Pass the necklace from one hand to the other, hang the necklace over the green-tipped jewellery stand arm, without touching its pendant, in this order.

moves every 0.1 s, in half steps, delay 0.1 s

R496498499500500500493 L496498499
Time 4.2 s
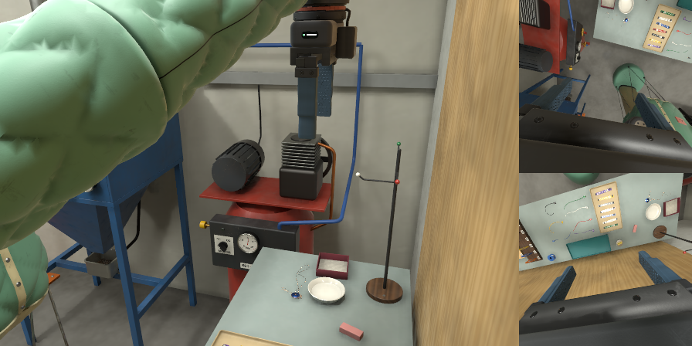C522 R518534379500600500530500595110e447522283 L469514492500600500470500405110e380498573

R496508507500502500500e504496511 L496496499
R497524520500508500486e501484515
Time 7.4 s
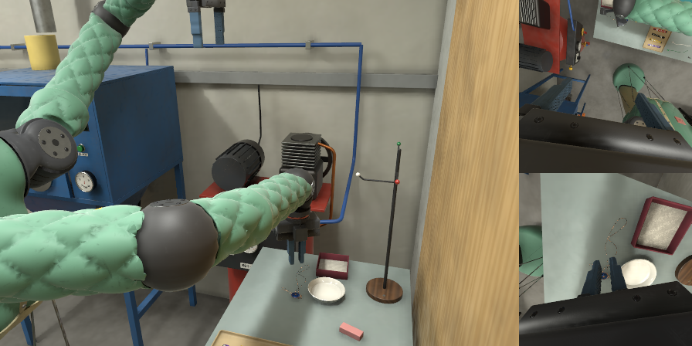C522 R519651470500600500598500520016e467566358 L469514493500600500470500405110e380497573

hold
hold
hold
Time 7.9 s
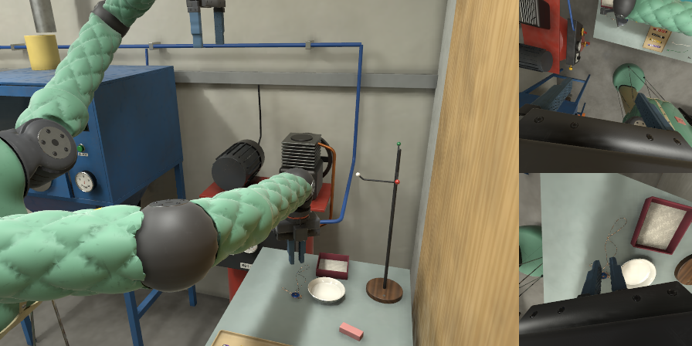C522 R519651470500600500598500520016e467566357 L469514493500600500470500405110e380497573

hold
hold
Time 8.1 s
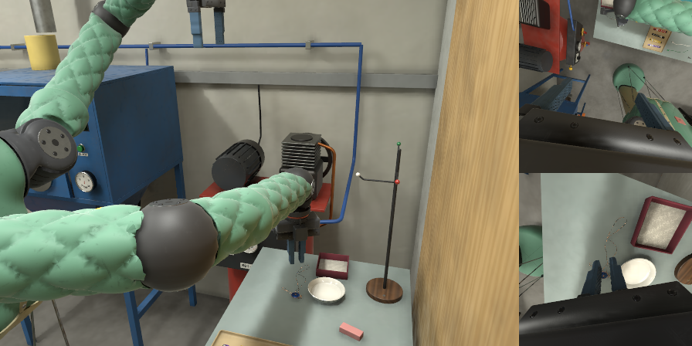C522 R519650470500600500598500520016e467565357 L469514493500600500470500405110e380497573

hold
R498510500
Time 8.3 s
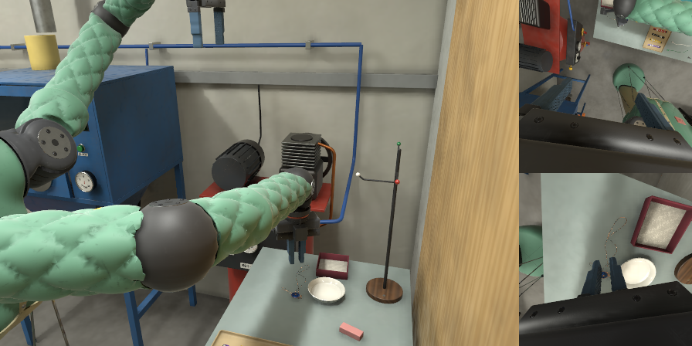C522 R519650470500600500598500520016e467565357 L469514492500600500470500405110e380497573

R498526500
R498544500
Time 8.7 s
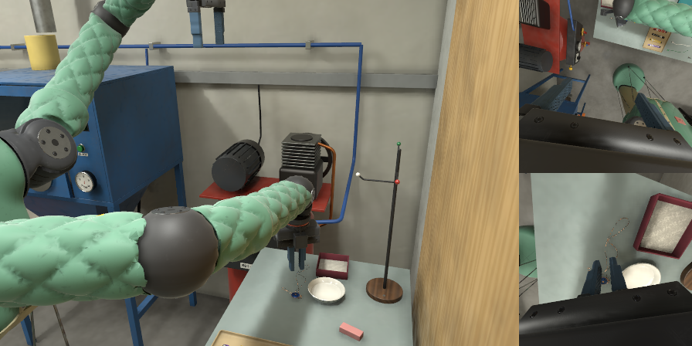C522 R519657470500600500598500520016e467569358 L469514493500600500470500405110e380497573

R498538500
R498524500
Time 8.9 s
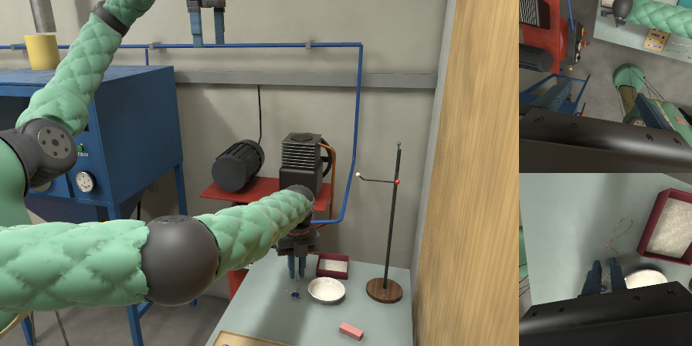C522 R519663470500600500598500520016e467572359 L469514493500600500470500405110e380497573

R498512500
hold
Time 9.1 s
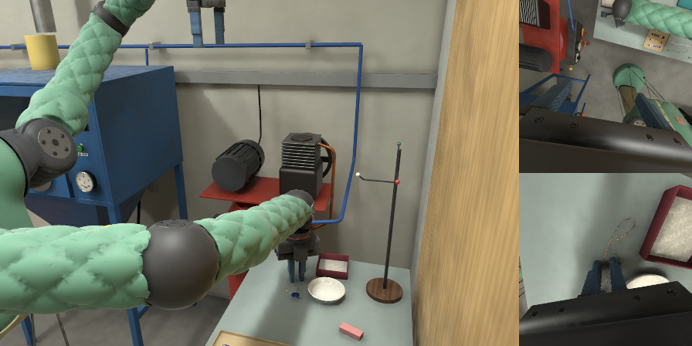C522 R519665470500600500598500520016e467574359 L469514493500600500470500405110e380497573

R496500499500500500484
hold
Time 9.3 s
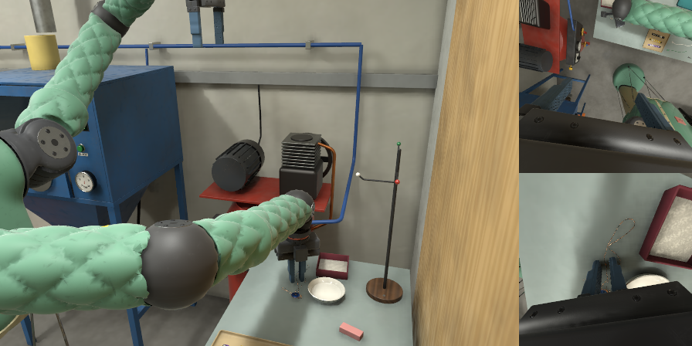C522 R519665470500600500598500520016e467574360 L469514492500600500470500405110e380497573

hold
hold
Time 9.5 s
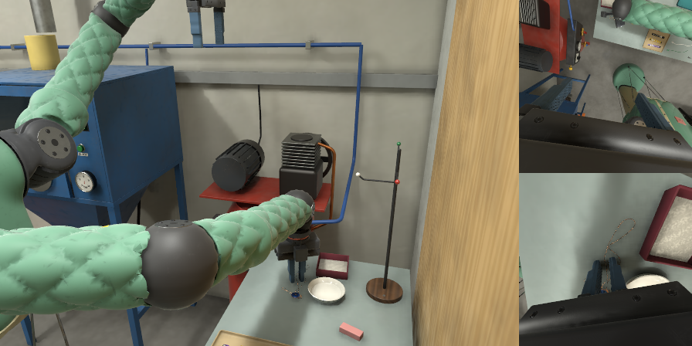C522 R519665470500600500598500520015e467575360 L469514493500600500470500405110e380497573

hold
hold
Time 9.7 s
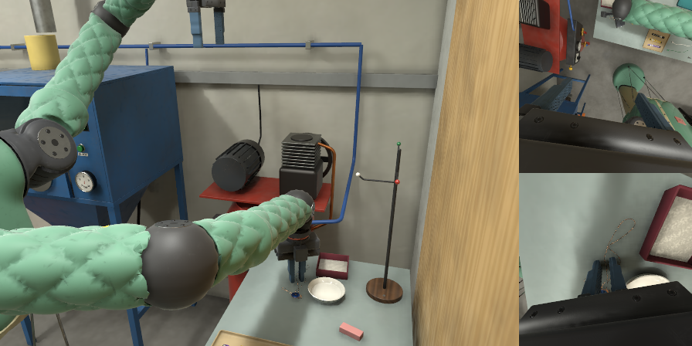C522 R519665470500600500598500520013e467575360 L469514493500600500470500405110e380497573

hold
hold
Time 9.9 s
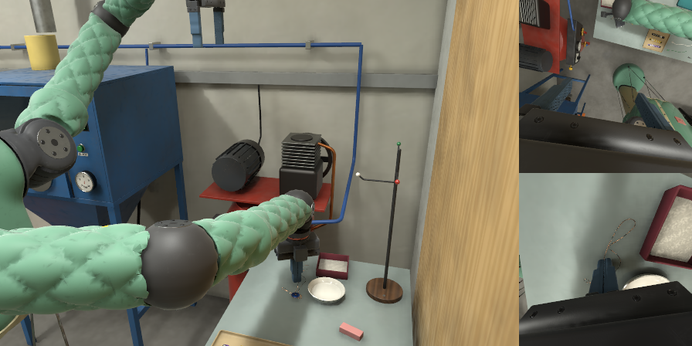C522 R519665470500600500598500520000e467575360 L469514493500600500470500405110e380497573

hold
hold
hold
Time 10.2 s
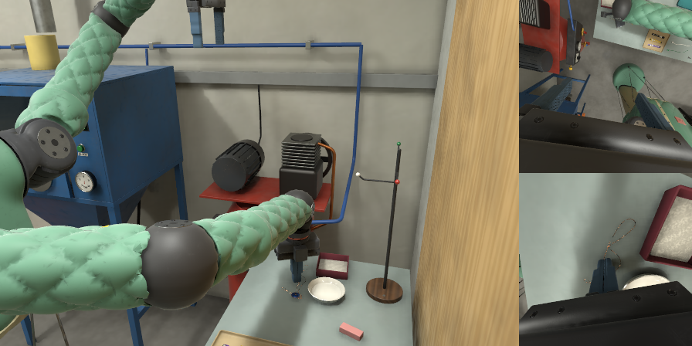C522 R519665470500600500598500520000e467575360 L469514493500600500470500405110e380497573

hold
hold
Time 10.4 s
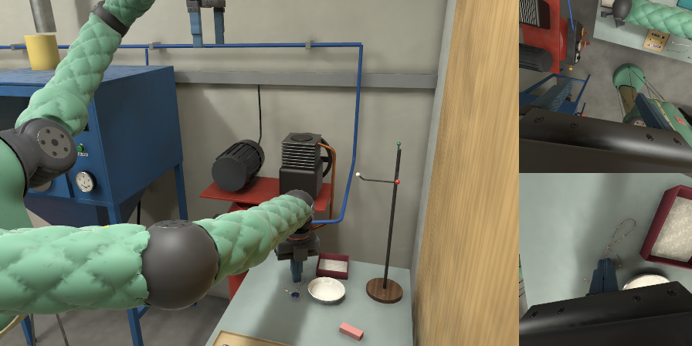C522 R519665470500600500598500520000e467575360 L469514493500600500470500405110e380497573

hold
hold
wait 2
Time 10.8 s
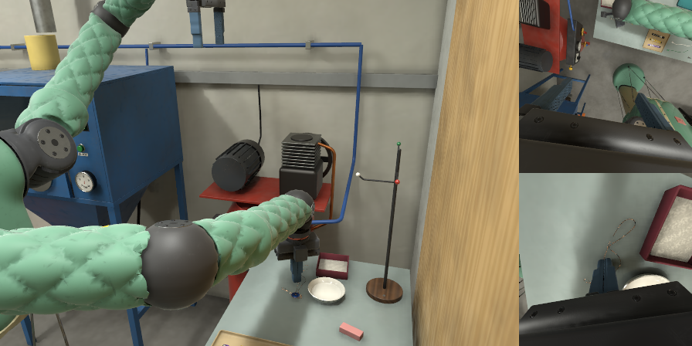C522 R519665470500600500598500520000e467575360 L469514493500600500470500405110e380497573

hold
R499494498500504500500
R497486495500508500500
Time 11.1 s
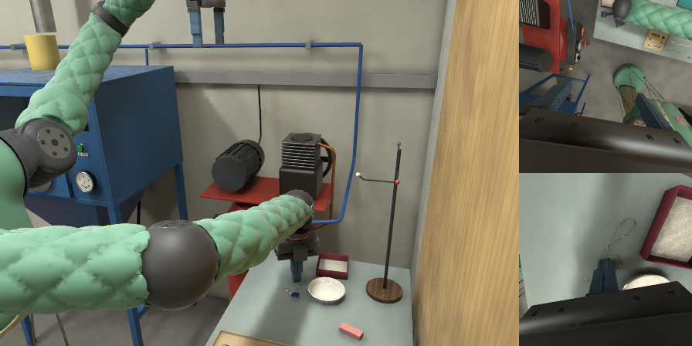C522 R519665470500600500598500519000e467575360 L469514493500600500470500405110e380497573

R497474493500512500500
R496464491500514500500
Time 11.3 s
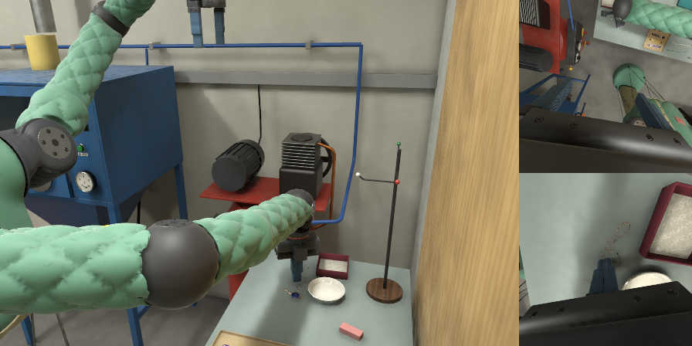C522 R519664470500600500599500516000e467574359 L469514493500600500470500405110e380497573

R496454491500518498500 L495496497
R494448488500522498500
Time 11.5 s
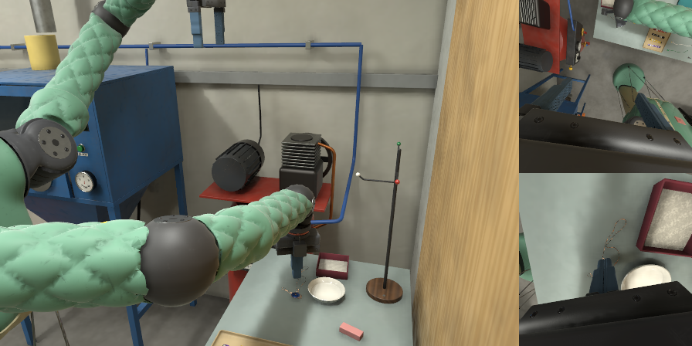C522 R519660469500600500599500510000e467572358 L469514493500600500470500405110e380497573

R495440486500526500500
R495432485500530502500
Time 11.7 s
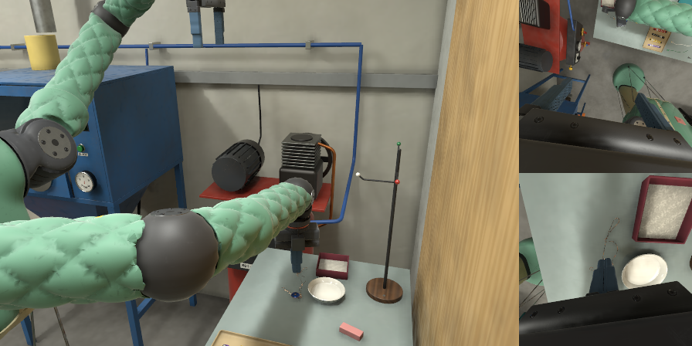C522 R519655468501600500600499502000e467568356 L469514492500600500470500405110e380497573

R495422485500534500500
R494416482500538500500
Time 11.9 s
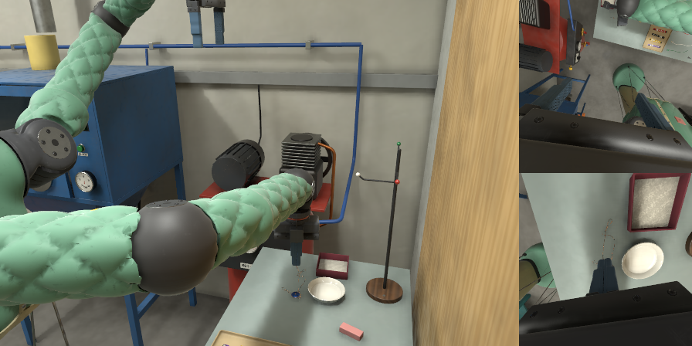C522 R519647466500600500600500490000e468564354 L469514492500600500470500405110e380497573

R494414482500540500500e496452489
R494414480500540500500e496452491
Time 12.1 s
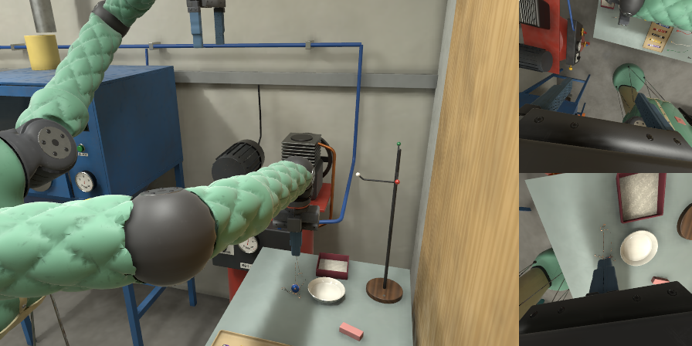C522 R518639465500600500597500476000e468559351 L469514493500600500470500405110e380497573

R494412482500540500500e496456493
R494412480500538500500e496460493
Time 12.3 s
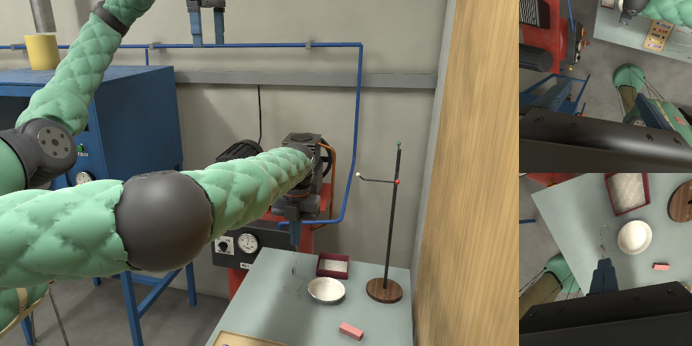C522 R518630463501600500593499462000e467552349 L469514492500600500470500405110e380497573

R494412482500538502500e493458494
R496414483500538500500e493458496 L499498498500500498483
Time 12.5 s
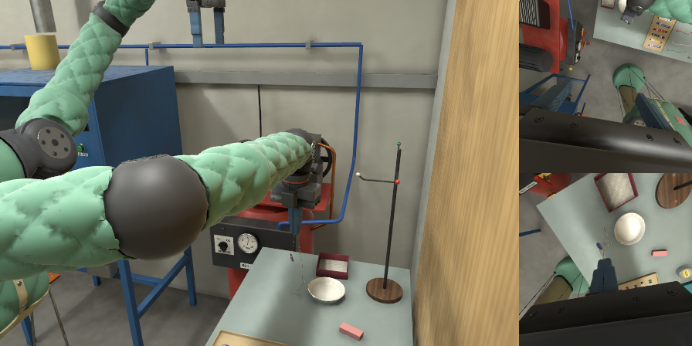C522 R518621461500600500586499449000e467547346 L469514492500600500470500405110e380497573

R496414481500540500500e493460496 L512502494499500496500
R497416479500540500500e491458496 L529506492497500493473
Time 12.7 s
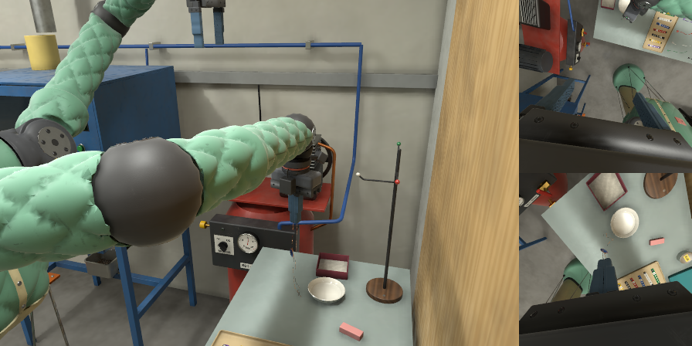C522 R517612459501600500578499438000e466541344 L469515492501600500470500405094e380497573

R499418479500540500500 L550514489495500486500
R503420478500538500500 L567518487494502482483
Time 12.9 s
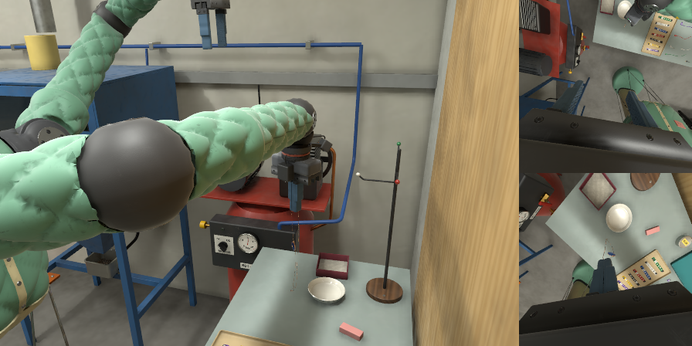C522 R517604457500600500568500427000e465536342 L474516492503600499470500405076e382497573

R507420477500540500500 L588524484493502478500
R510422476500540500500 L603528481491502475483
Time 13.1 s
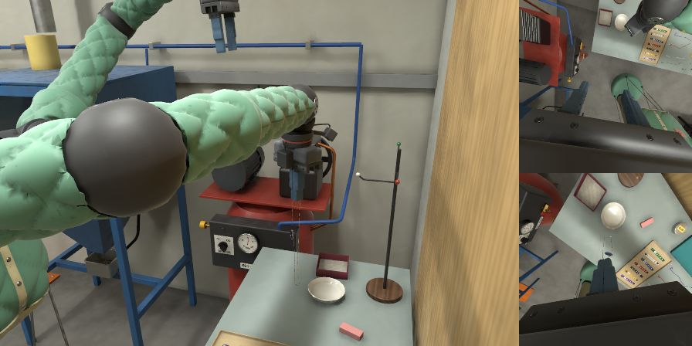C522 R518596455500600500557500418000e463530341 L482518490510599496469500405059e385499573

R510424474500538500500 L608530478490502473500
R513424472500538500500 L608530478488502471487
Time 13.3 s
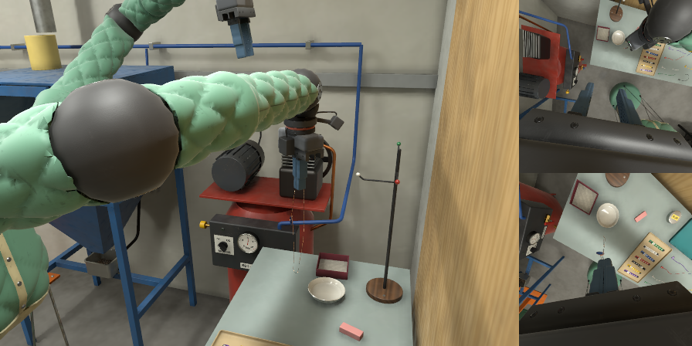C522 R520588452500600500544500410000e462526339 L493522488519598493468499405041e390500573

R515426473500540500500 L606530478489502469500
R517428471500540500500 L601530474489502469500
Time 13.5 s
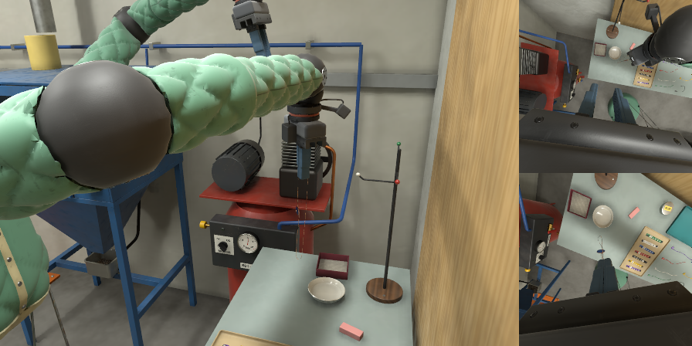C522 R521580450500600500531500405000e460521338 L505525486528595489467499405028e396502573

R519432472500538500500 L582526468489502469500
R521430470500538500500 L564526462487502466500
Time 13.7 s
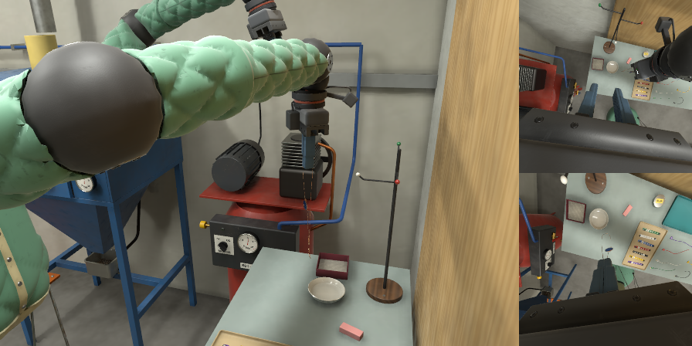C522 R524573447500600500517500402000e459517337 L515529484538591485467499406028e400504573

R519430472500538500500 L538526453488502464500
R519432472500538500500 L515524446488502464500
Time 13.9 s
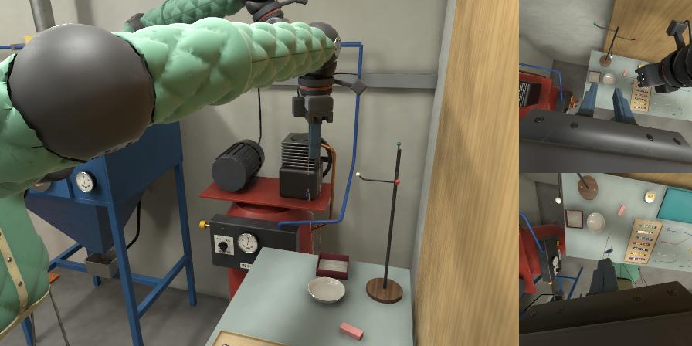C522 R526566444500600500503500400000e457514337 L522532480548586481466499406028e404507574

R517434473500536500500 L494522437486502464500
R517440473500534500500 L479520431484502461500
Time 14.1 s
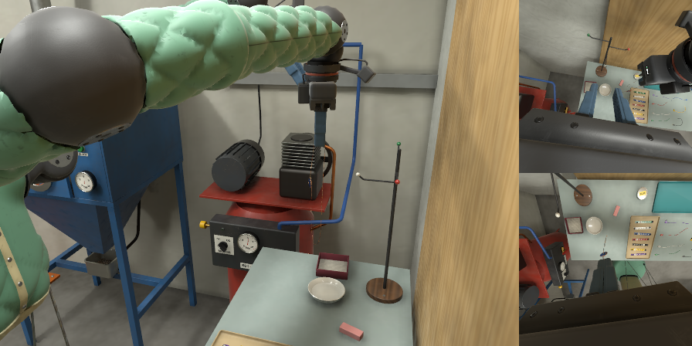C522 R529559441500600500489500401000e456510336 L523535474559578478465499406028e405511576

R513450478500528500500 L471520430486502462500
R513458480500524500500 L471522430486504462500
